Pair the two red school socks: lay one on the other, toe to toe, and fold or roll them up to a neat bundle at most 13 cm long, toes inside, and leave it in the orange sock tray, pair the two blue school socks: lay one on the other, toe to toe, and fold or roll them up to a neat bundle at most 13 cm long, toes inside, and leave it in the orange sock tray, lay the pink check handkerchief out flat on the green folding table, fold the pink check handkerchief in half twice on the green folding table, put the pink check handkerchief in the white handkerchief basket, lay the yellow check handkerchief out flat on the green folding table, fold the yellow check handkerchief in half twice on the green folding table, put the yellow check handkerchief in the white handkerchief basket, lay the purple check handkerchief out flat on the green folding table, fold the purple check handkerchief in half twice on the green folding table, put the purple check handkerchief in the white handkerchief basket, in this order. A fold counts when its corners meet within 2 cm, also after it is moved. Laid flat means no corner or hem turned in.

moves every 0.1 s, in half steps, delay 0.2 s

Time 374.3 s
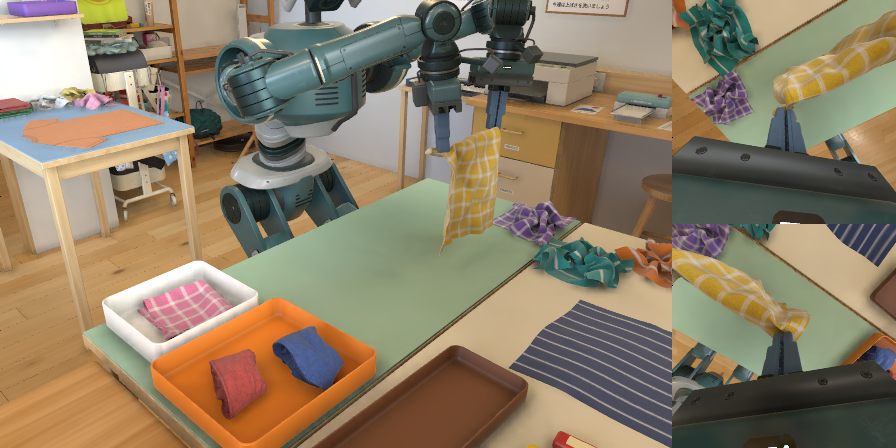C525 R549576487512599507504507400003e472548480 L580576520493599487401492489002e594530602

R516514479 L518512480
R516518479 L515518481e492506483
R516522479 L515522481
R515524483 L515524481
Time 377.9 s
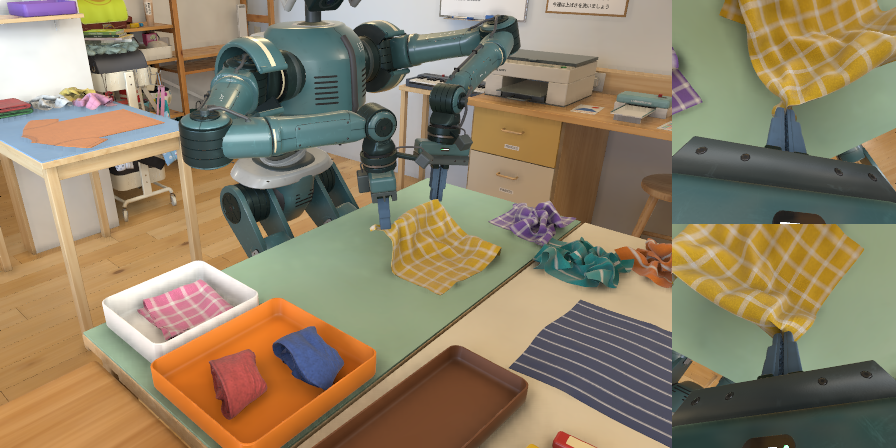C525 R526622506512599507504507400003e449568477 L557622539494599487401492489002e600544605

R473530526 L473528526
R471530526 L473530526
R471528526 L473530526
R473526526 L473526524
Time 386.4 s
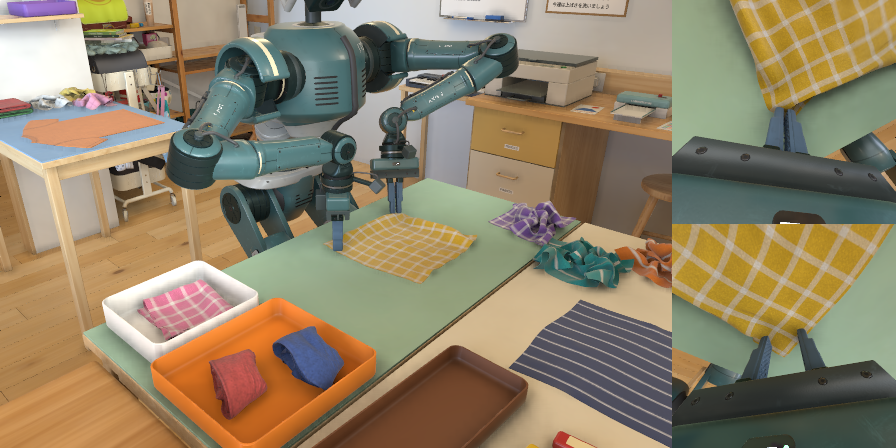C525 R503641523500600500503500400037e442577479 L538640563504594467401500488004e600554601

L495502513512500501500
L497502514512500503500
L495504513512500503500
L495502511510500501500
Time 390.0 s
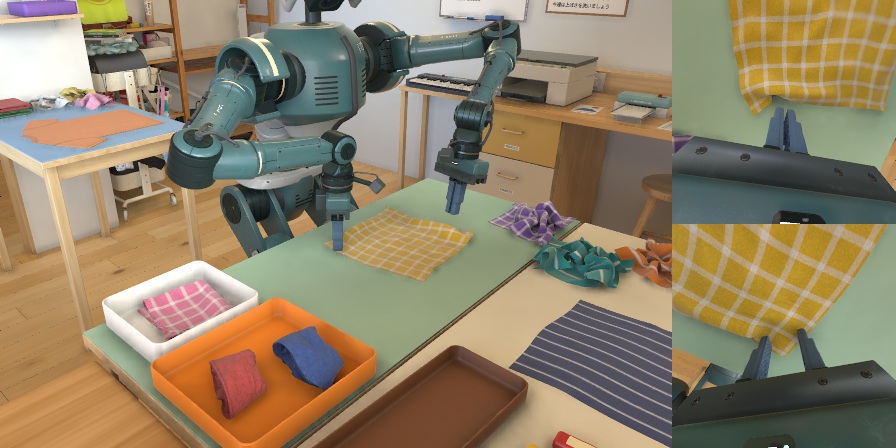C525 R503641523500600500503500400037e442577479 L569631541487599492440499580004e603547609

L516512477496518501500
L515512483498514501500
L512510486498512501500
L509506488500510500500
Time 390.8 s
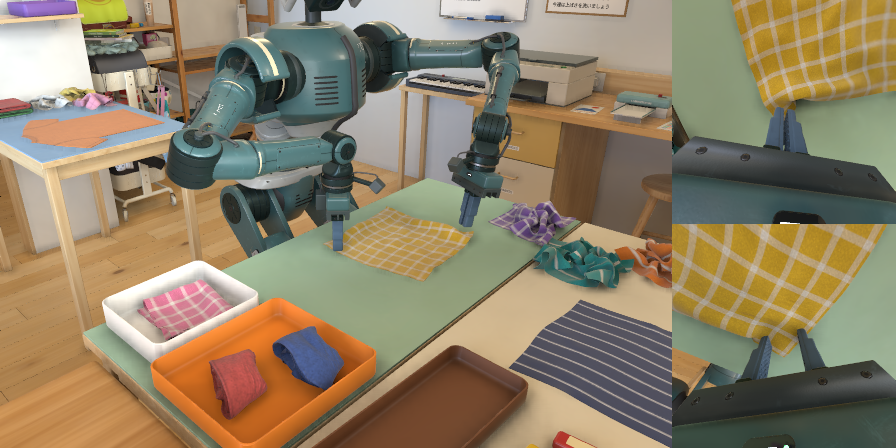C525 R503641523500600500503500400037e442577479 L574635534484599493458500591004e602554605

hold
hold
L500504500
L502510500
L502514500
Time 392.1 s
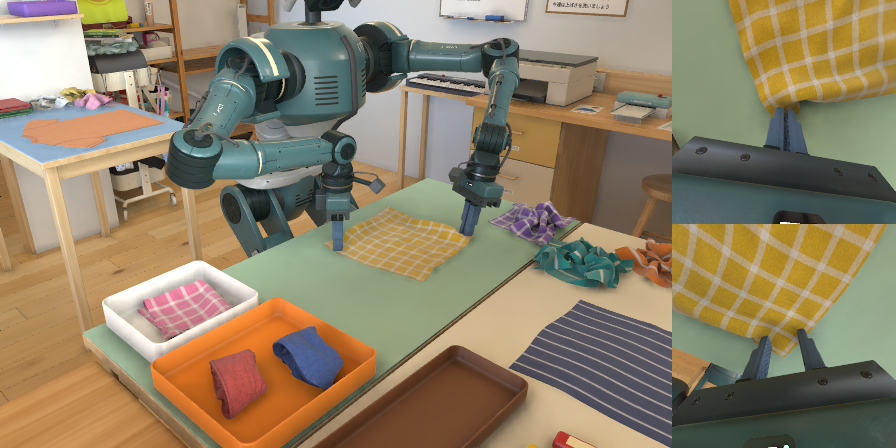C525 R503640523500600500503500400037e442577479 L575640535484599493458500591004e602557605

L502504499500502500500
L505504497500506500500e499500498
L508504494500510502500e497498495
L508504492500510500500e497500495
L508504492500510500500
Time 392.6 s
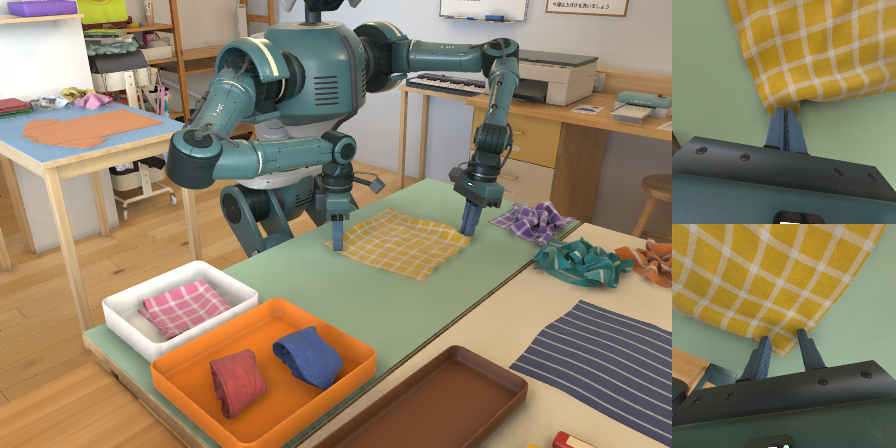C525 R503641523500600500503500400037e442577479 L576640534484598493461500592004e602557605

L508504492500512500500
L508504492500512500500
L511504490500512500500
L511504490500512500500
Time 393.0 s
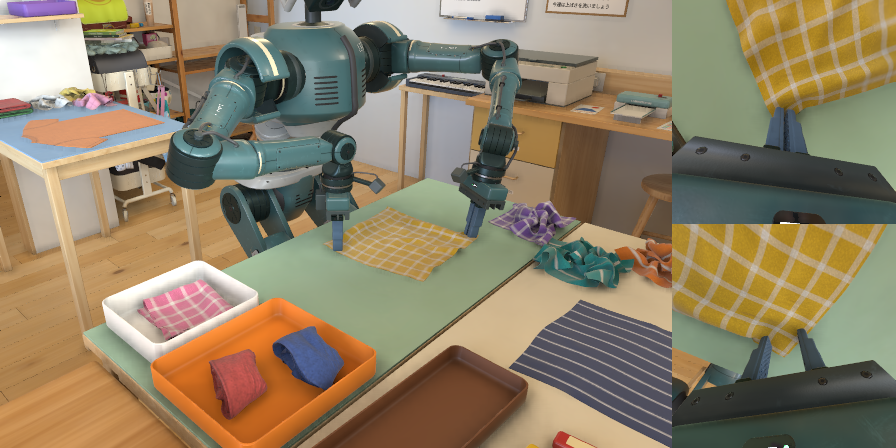C525 R503641523500600500503500400037e442577479 L577640533483598494467500594004e601558603

L511504490500512500500
L508506492500512500500
L508506492500512500500
L508504494500510500500
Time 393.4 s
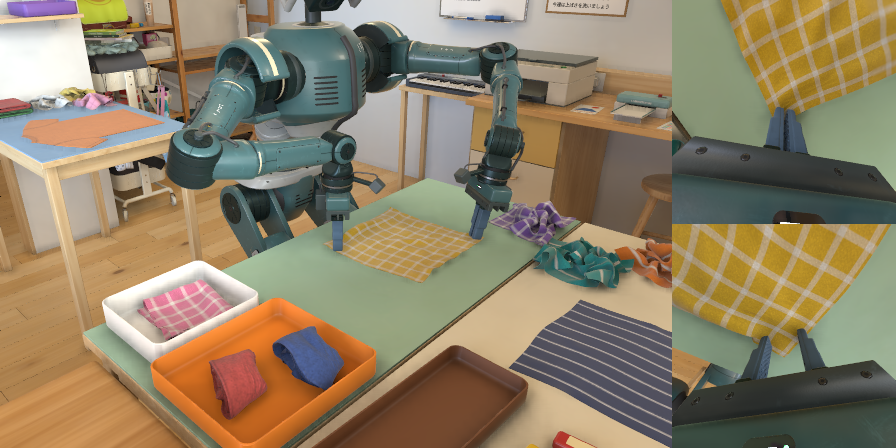C525 R503641523500600500503500400037e442577479 L580640530483598496477500597004e600559602

L505504495500506500500
hold
hold
hold
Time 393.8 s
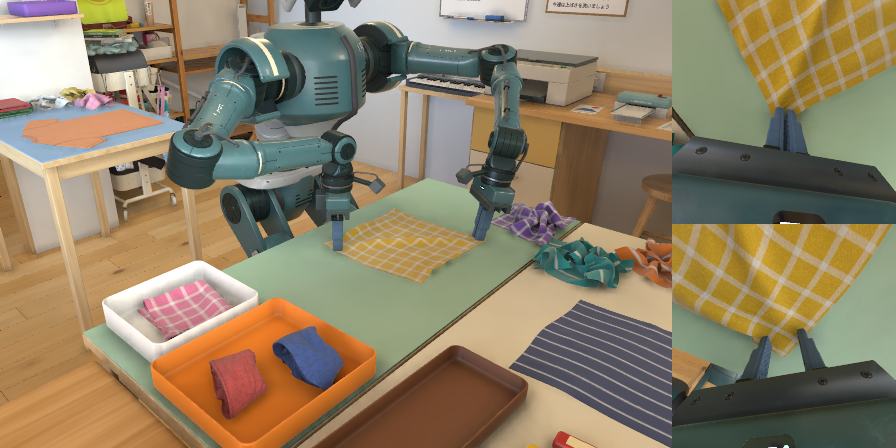C525 R503641523500600500503500400037e442577479 L581640529482598497482500598004e600560601

R500494498 L500498498
R500486498 L500490500
R502478499 L500480500
R502474499 L500474502500500500504
R502480499500496500500 L498476501500498498500
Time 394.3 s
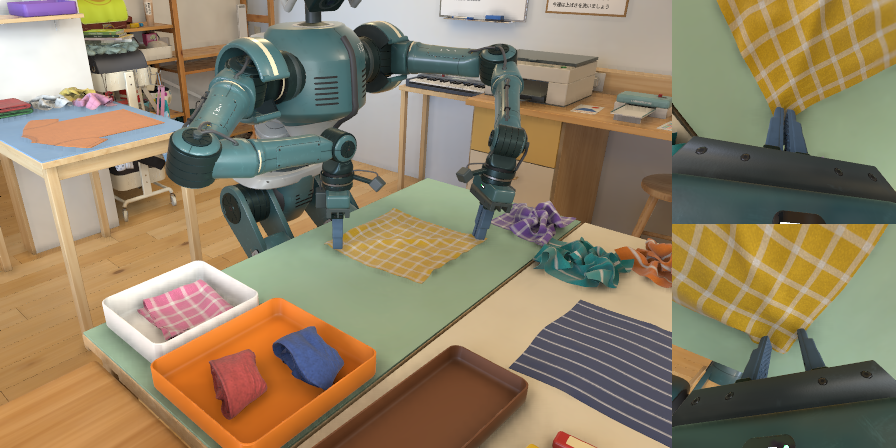C525 R503639523500600500503500400037e442576479 L581639529482598497482500598004e600560601

R500488500500490500500 L495480505500494498505
R500492500500486500500 L489480510499490498500e504474509
R500492500500484500500 L483480516499486496500
R500494500500482500500 L476482523501486496500
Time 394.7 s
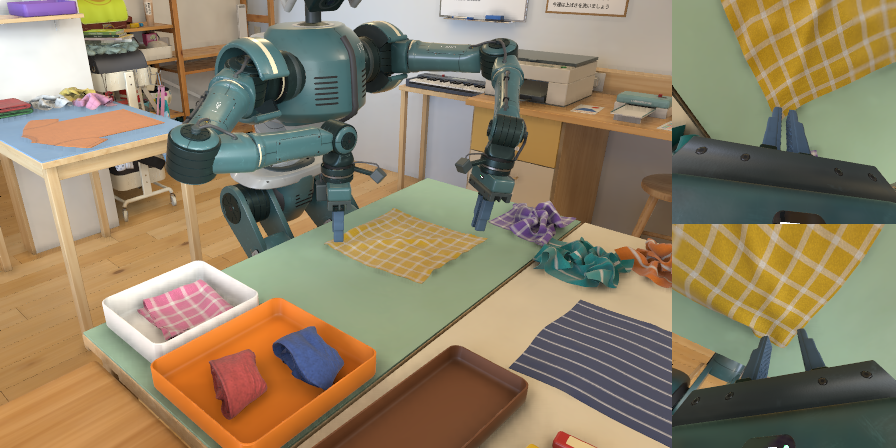C525 R503635523500600500508500400037e442575479 L580634530484599496479500598009e600557602

R500494500500482500500 L470484528501486496505
R500494500500482500500 L466484529501486496500
R500494500500482500500 L463486534501484496500
R500496500500482500500 L460488535501484496500
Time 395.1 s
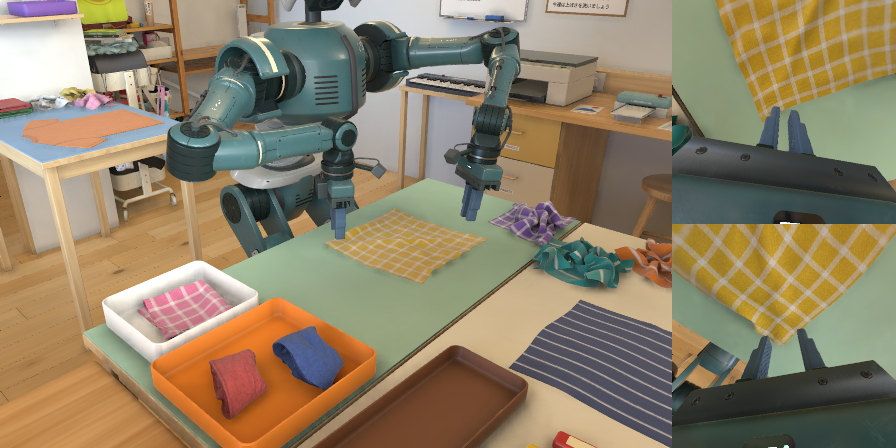C525 R503633523500600500521500402037e442574479 L574630535488599495469501595014e602551605

R500496500500482500500 L460490535501486496505e498472508
R500496498500482500500 L460492535501486496500e495472503
R500496498500482500500 L461494533501486496503
R500498500500482500500 L464496530501486496500
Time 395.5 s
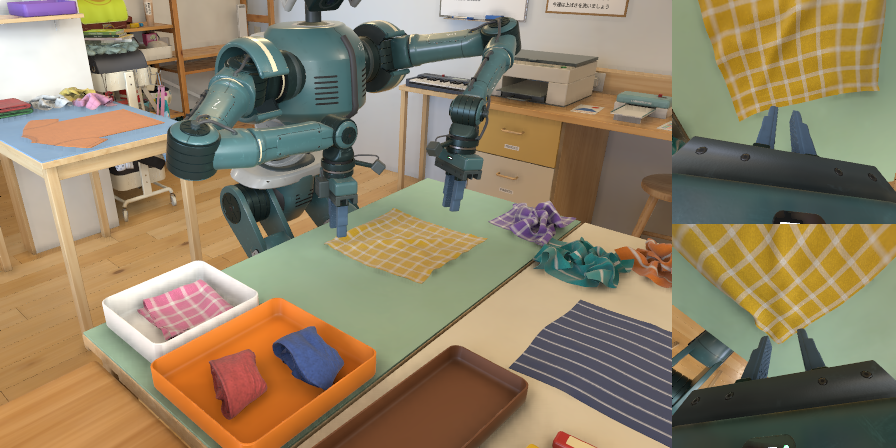C525 R503632523500600500535500406037e442573479 L566627542491599494459502591019e602546608

R500498500500482500500 L465500530503486497503
R500498500500482500500 L468502529505484497500
R500498500502482500500 L468502527505484497503
R498498500502482500500 L466504527504484499500e491488487
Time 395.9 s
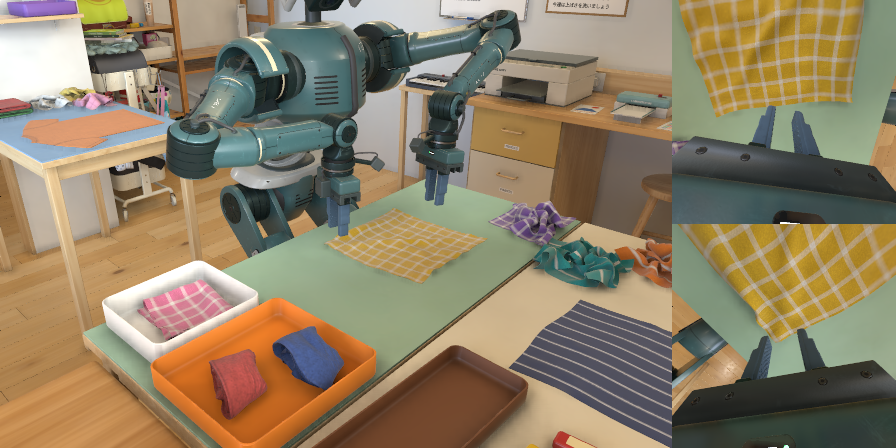C525 R503632523500600499547500412037e442572478 L558627549495600494449503586025e601542608

R498498500500482498500 L466504527504484499503
R500500500500482498500e500492500 L468506527505486497500
R500500500500482500500 L468508527503486497500
R500498498500484500500 L469510525502486499500
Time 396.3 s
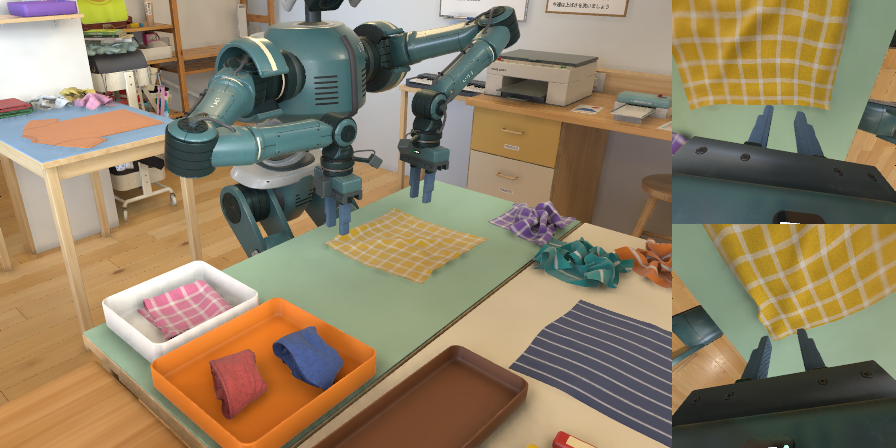C525 R503631523500600500558500418037e442572479 L551628554497600496440501580030e599539605

R500500500500484500500 L472508522504486499504
R500500500500486500500 L475508518504488499500
R498500500500490500500 L480508515502492499500
R498500500500492500500 L484508515502494499500
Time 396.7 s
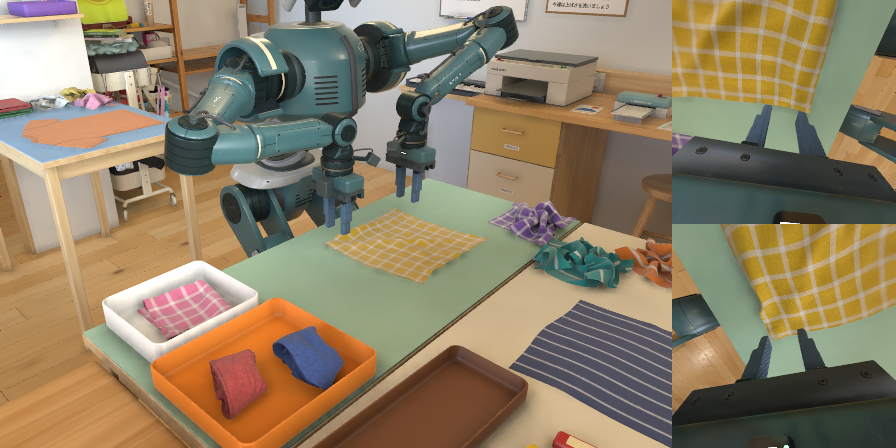C525 R503631523500600500569500427037e442571478 L544630560499600499431500572035e597539601

R500500500500494500500 L487506511502494499500
R502500500500496500500 L492504506
hold
hold
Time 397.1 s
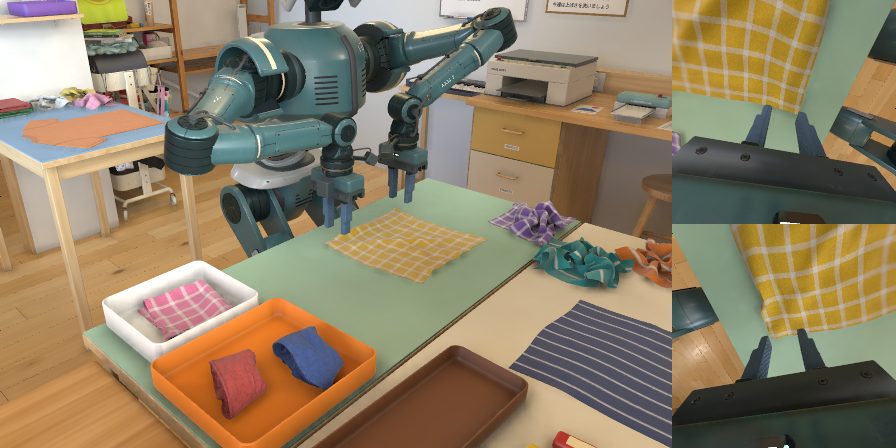C525 R503631522500600500573500431037e442571478 L541631562500600500427500569035e595539598

hold
R499506498 L500506500
R499512498 L500512500
R500516500 L498518500
R500520500 L498520501e496506491
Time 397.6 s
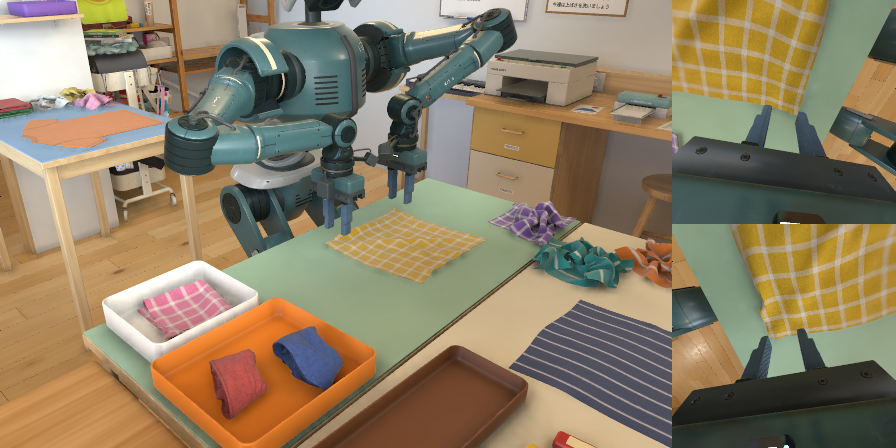C525 R503632522500600500573500432037e442571478 L541632563500600500427500569035e595540598

R500522498 L498520501
R499522498 L498520500
R500522498 L498522500
R500520498 L498522501
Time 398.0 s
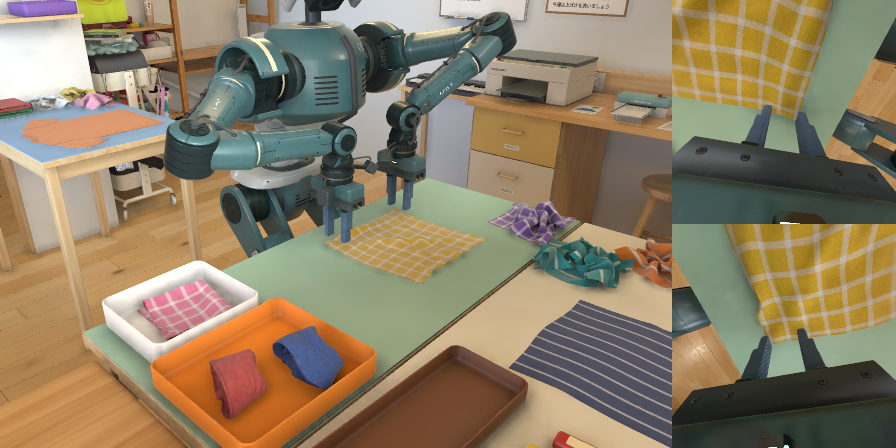C525 R503636522500600500573500432037e442573479 L540636563500600500427500569035e595542596

R500518500 L500518502
R500514500 L500514500
hold
R500504500500500500497
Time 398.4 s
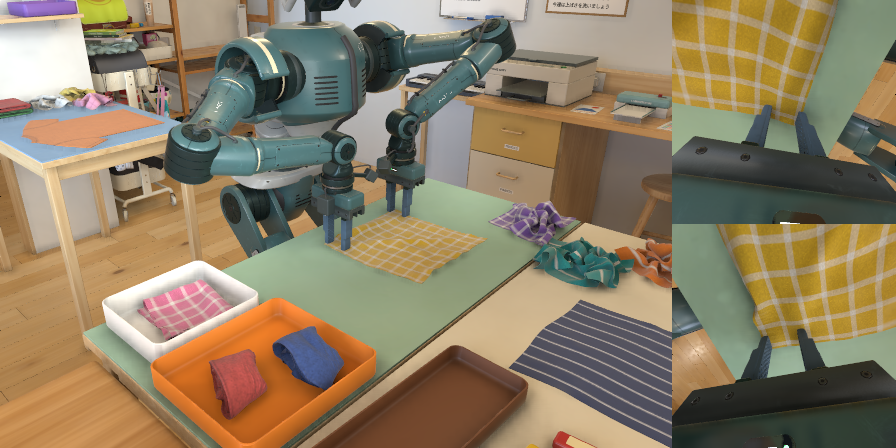C525 R503640522500600500573500432037e442575479 L540640563500600500427500569035e594545594

hold
hold
hold
hold
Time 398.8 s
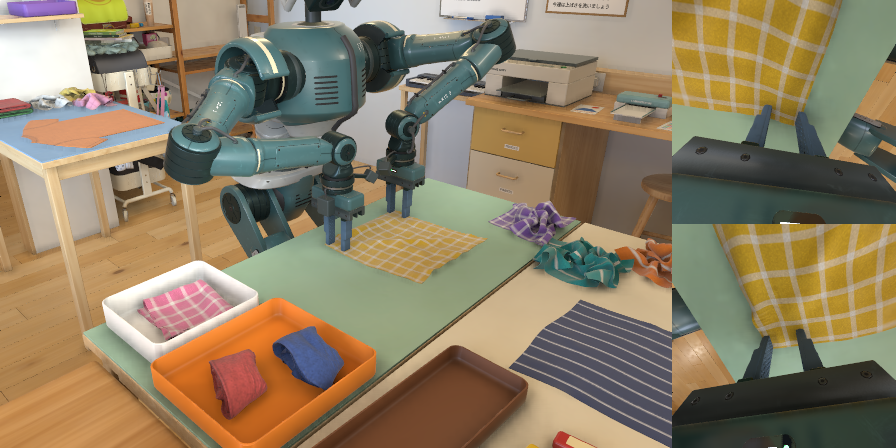C525 R503641522500600500573500431034e442575479 L540641563500600500427500569034e594545594

hold
R498506500500500500503
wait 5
L498502501
L497502503
R496506499 L499502506
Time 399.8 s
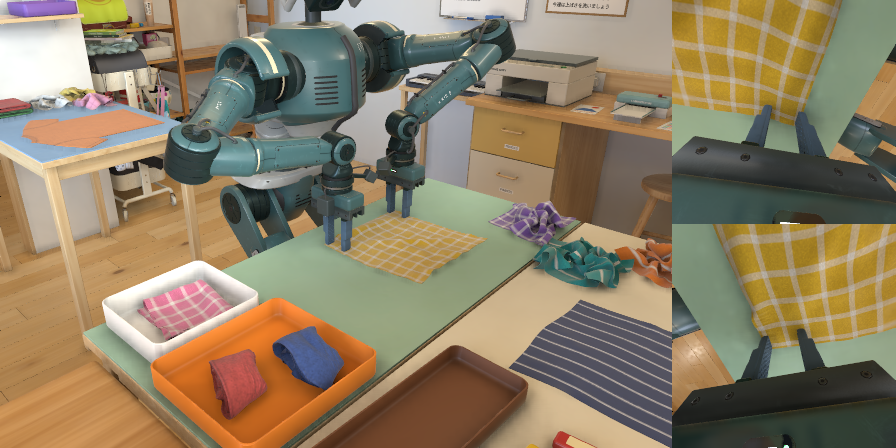C525 R503641522501600499573499432037e442575479 L540641563500600500427500569034e594545594

R494506499 L498502508
R494506500501500502497 L498502508
R492506500 L498502508
L498502510
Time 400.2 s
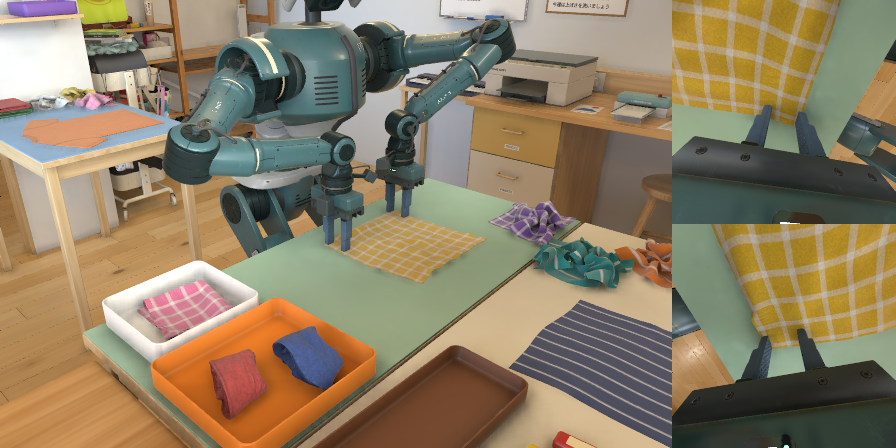C525 R503641522501600500573499432037e441575479 L540641564500600500427500569035e594545594

R494506499 L498502510
R494506499 L498502508
R494506500
R494506500500500502503 L501502504
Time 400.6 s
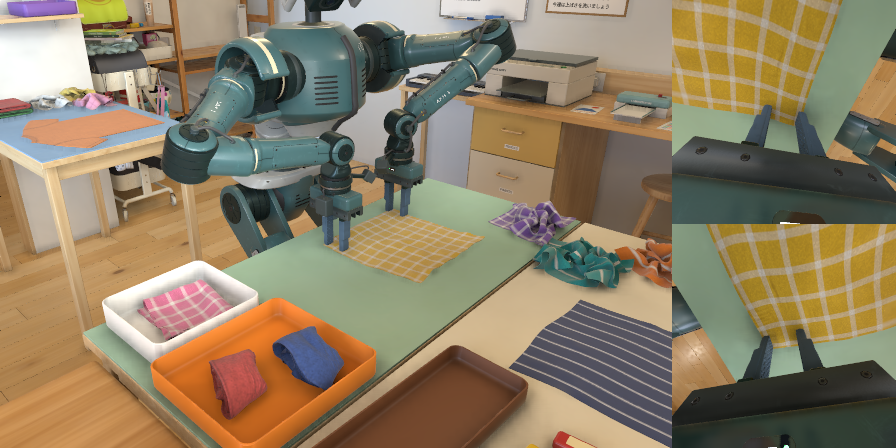C525 R502641521501600500573499432034e440575479 L539641565500600500427500569035e595545595

hold
hold
R496506499501500502497
hold
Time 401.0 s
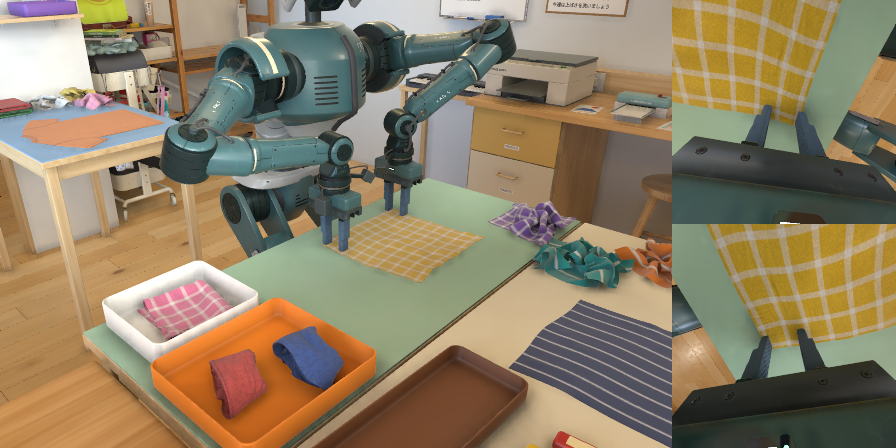C525 R502641522501600499573499432037e440575479 L539641566500600500427500569035e595545595

hold
R498500500500502502509 L500498502
R498496500 L500492502
R500488500 L500486500
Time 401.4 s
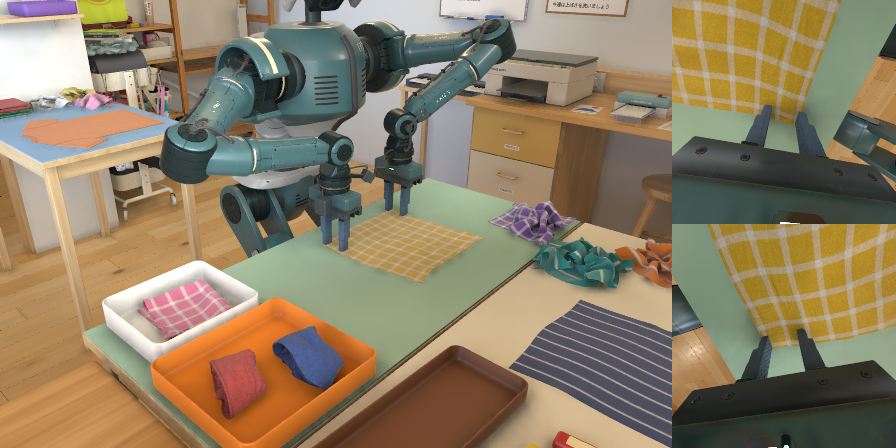C525 R502641522500600500573499432037e440575479 L539641566500600500428500569035e595545595

R500482500 L500482498
R502480500 L500480498
R502482500 L500482498
R502484500 L500484498
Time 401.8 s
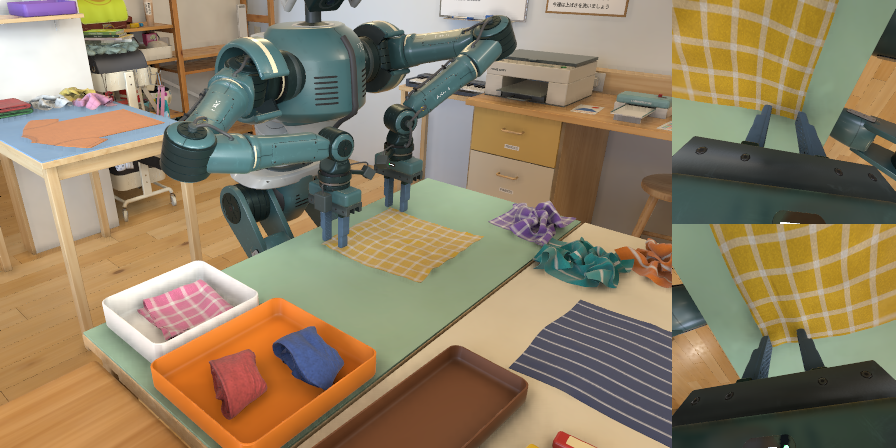C525 R501638521500600500573500431036e440574479 L539638566500600500427500569035e595544596

R502488500 L500488500
R502492500 L500494500
R500498500
hold
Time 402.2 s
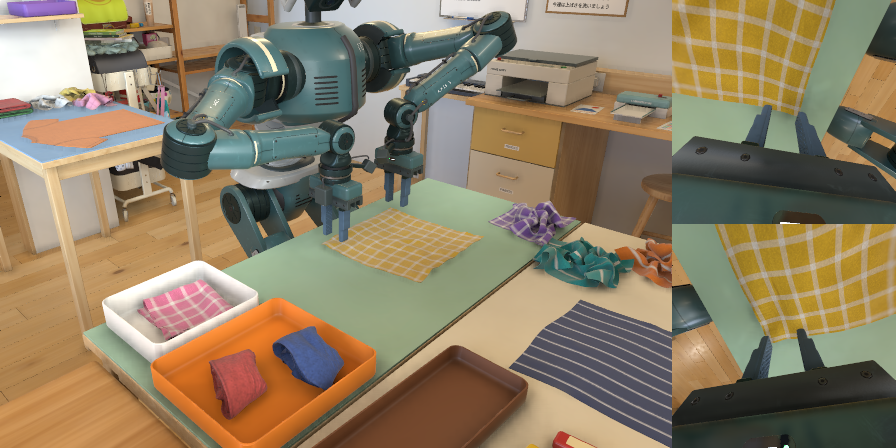C525 R502635522500600500573500431036e441573479 L539635566500600500427500569035e595542597

hold
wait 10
R500504500500498500500 L498504500500498500500
R500510500 L498510500
R498516501500496500500 L498516500500496500500
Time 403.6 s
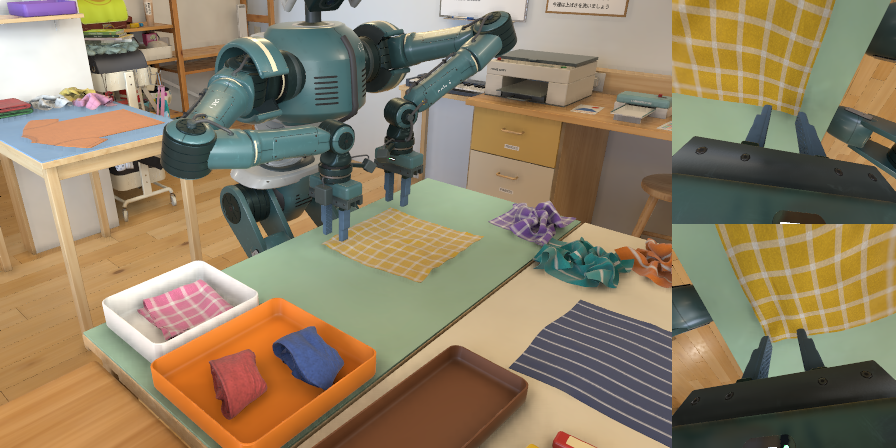C525 R502635522500600500573500431036e440572479 L539635566500600500427500569035e595541597

R498518501 L498518500e496506491
R498518501500496500500 L498518500500496500500
R498518501500496500500 L499518498500496500500
R498516501500496500500 L499516498500496500500
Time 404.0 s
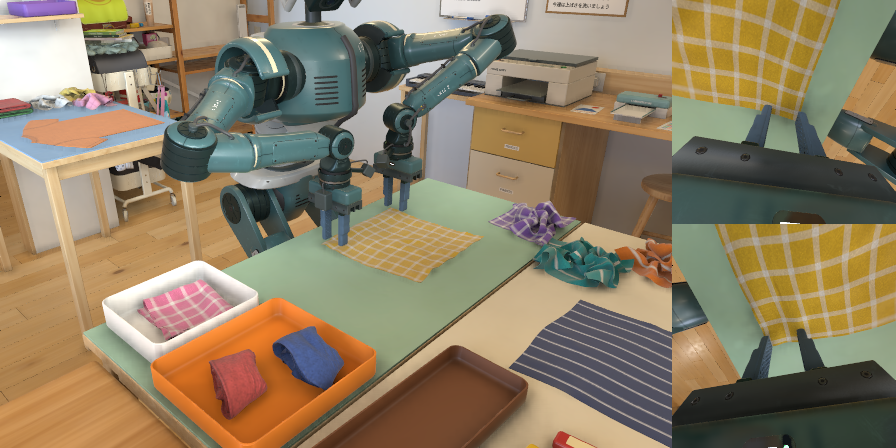C525 R501638522500600500574500433036e440574479 L538638565500600500426500567035e594543595

R498514500 L498512500500496500500
R500508500500498500497
R500506500502498500496
R498506500502500500500
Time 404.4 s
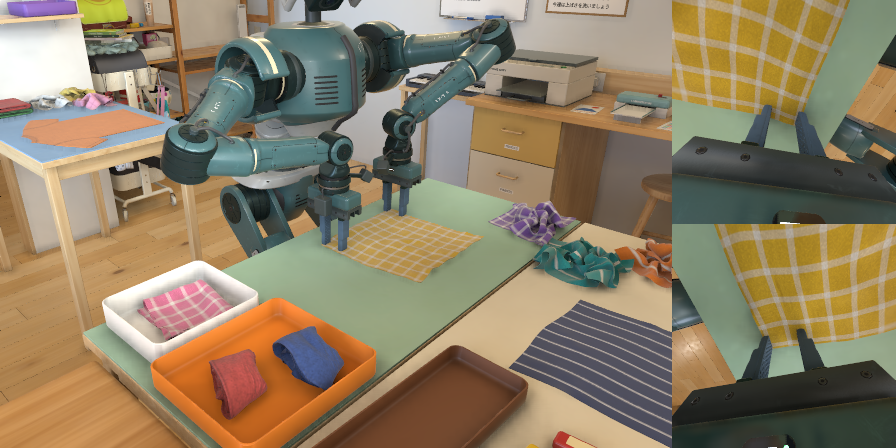C525 R501641522500600499576500435036e440575479 L538641565500600500424500565035e594545594

R498506501502500500503 L500502500
hold
hold
hold
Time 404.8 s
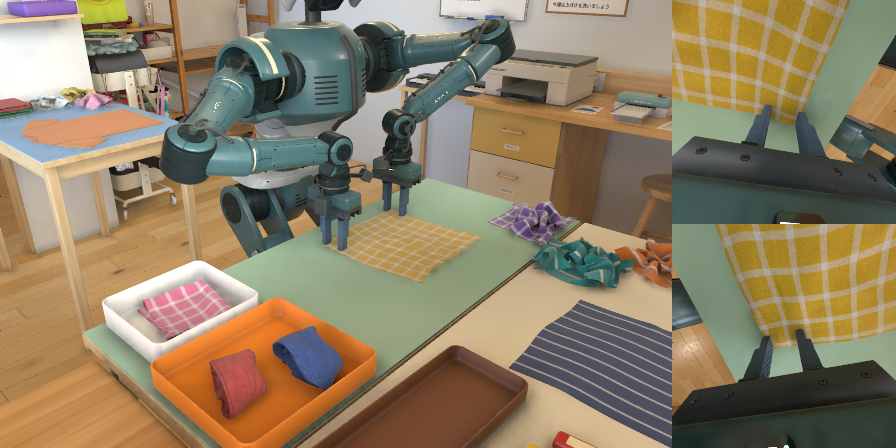C525 R501641522500600500577499436033e440575479 L538641565500600500423500564035e594545594

R500506498500502500494e504496499 L500502498500500500495
R503506497500502500490 L503502497500500500490
R503506497501500502500 L505502495
R503506495501500502492 L505504495500500502493
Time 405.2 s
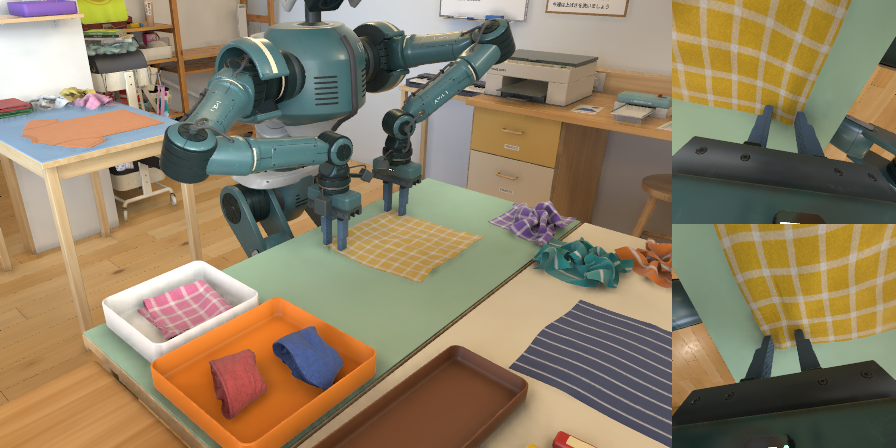C525 R501641522501600499576499436030e440574479 L538641565500600500423500564031e594545594

R505506495 L505504495
R503506497500500500495 L505502497500500500495
R505506495 L507504496
R505506495502500500496 L507504496502500500496
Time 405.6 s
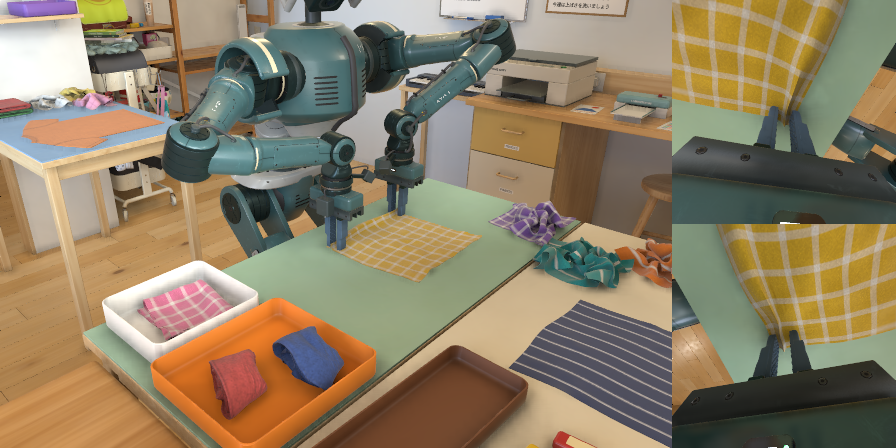C525 R502641521500600500576500436014e441574479 L539641564500600499423500564014e594546595

R506506493 L507504496
R505506495 L505504495500500500495
R506508493500502500495 L505504495
R506508493 L507504496
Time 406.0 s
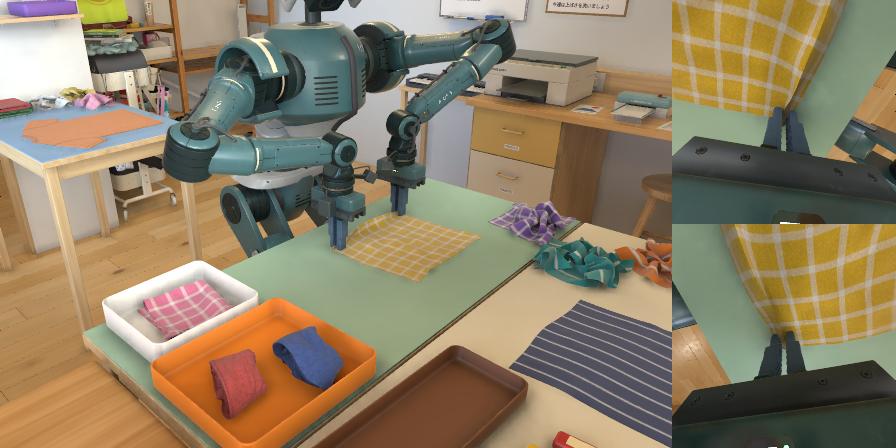C525 R503641520500600500577500436008e441574479 L540641563500600500423500564008e595546595

hold
R501508496500500500500
hold
hold
hold
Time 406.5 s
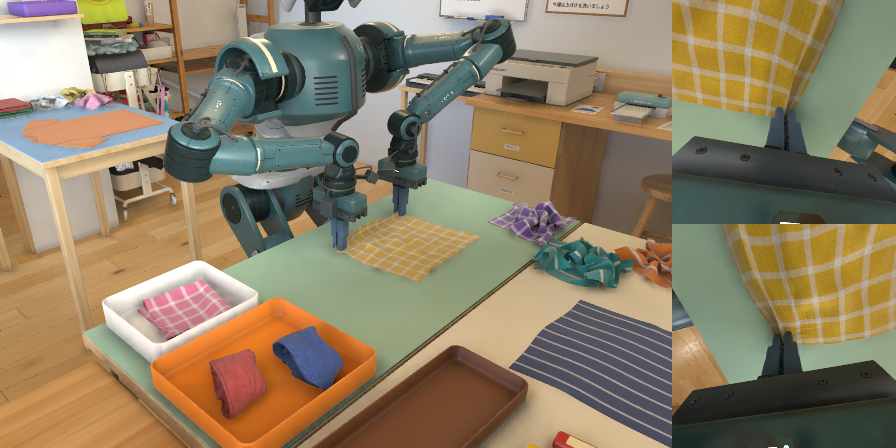C525 R504641520500600500576500436003e442574479 L541641563500600499424500565003e595546595

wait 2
R501502496 L502498499
R503496497 L505494497502500500500
R503490497501500502500 L505488497
R505484497 L503482497
R505480495 L505478497501500502500
R508476494502500500500 L508478494
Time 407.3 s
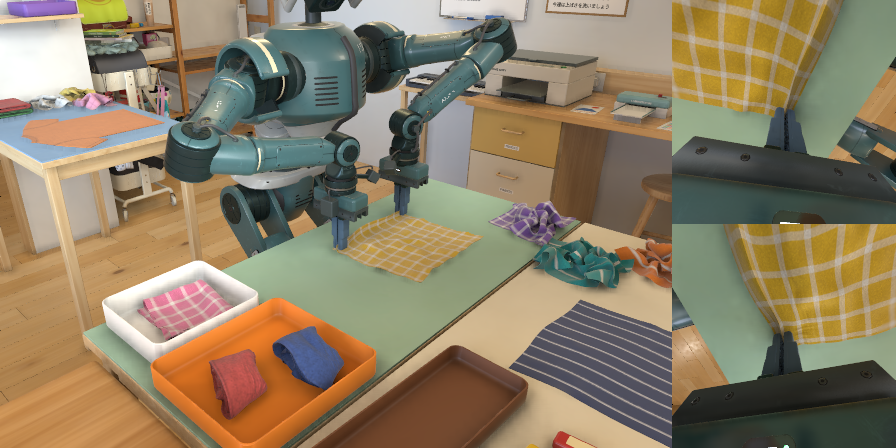C525 R504640519499600500576501436003e442574479 L542640562500600500424500564003e595545596

R508476492501500502500 L508476492
R511476490501500502500 L510474492501500502500
R513474489505500505500 L513474489505500505500
R516472487506500508500 L514474487506500508500e505488514
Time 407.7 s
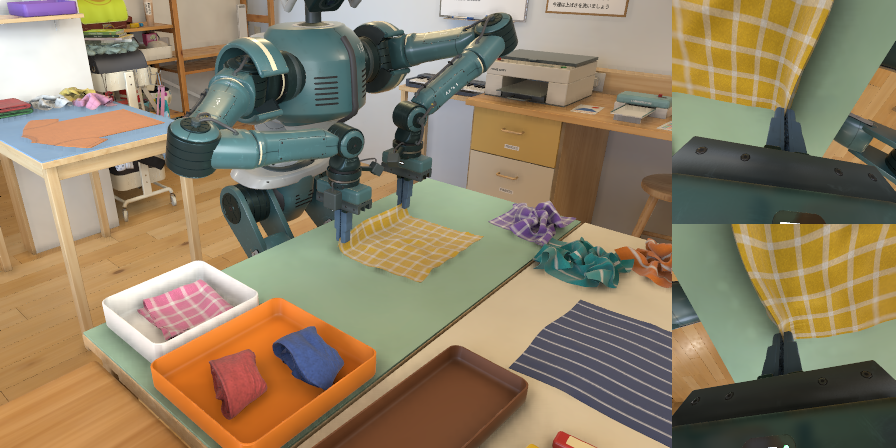C525 R506635518498600501577502436003e443571478 L543634561498600501424498565003e596542599

R518474486508500510500 L516476485508500508500
R520476485508500510500 L518476484508500508500
R521478483508500508500 L521478483508500510500
R521482483508500508500 L523480483508500510500
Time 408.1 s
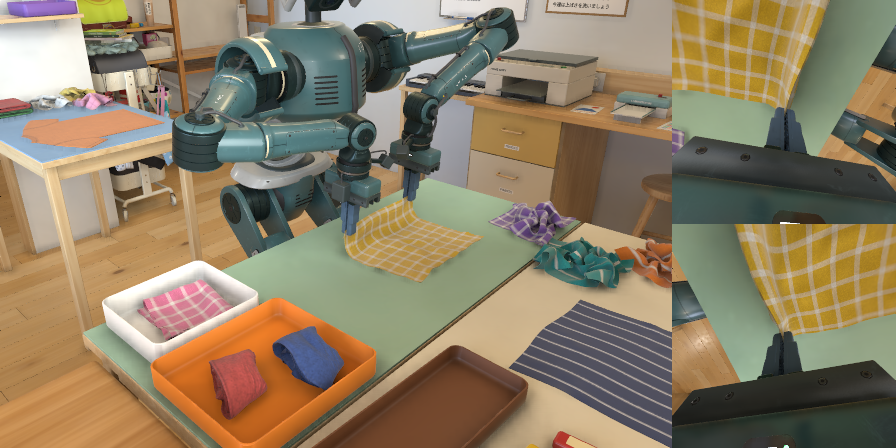C525 R509629515493600506576509436003e446569478 L546629559493600505424492564003e598540602

R521486483508500510500 L521484483510500511500
R521488483510500511500 L521488481510500511500
R521490483510500511500 L523492481508500510500
R523492481508500510500 L523492481508500510500
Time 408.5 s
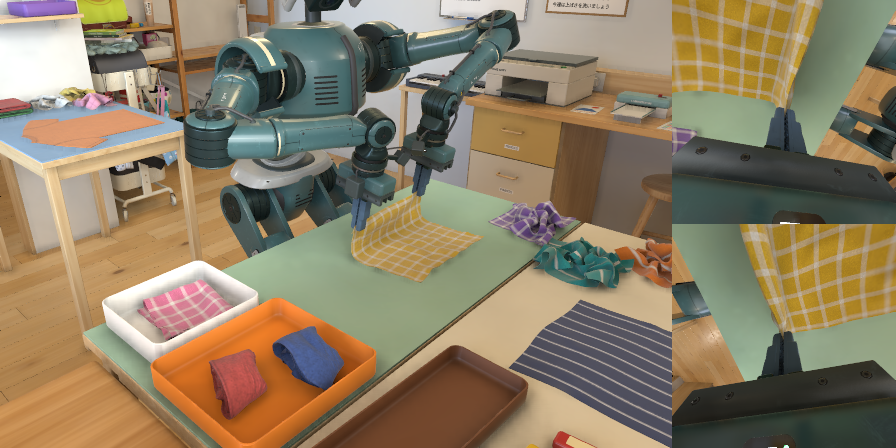C525 R513625512487599511575517437003e452568477 L550624555487599511425483564003e599542604

R523492481508500510500 L523492481508500510500
R523494481508500510500 L521494481510500511500
R524496479510500511500 L522496479510500511500
R524500479510500511500 L524500479508500508500
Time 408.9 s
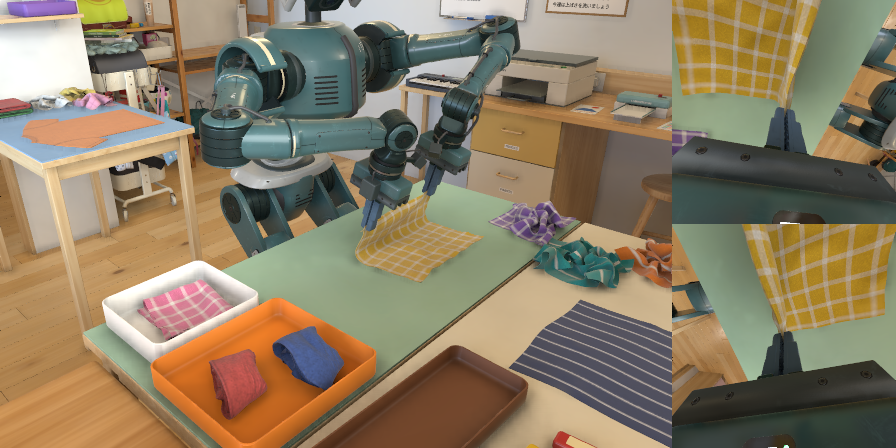C525 R518623508479596517574527438003e458568477 L555622551479596517427473562003e600545604

R523506481508500510500 L523504481508500508500e494514484
R523510481506500510500 L524508479508500510500e492516482
R524514479506500510500 L526514480508500510500
R524518479508500508500 L526518480508500508500
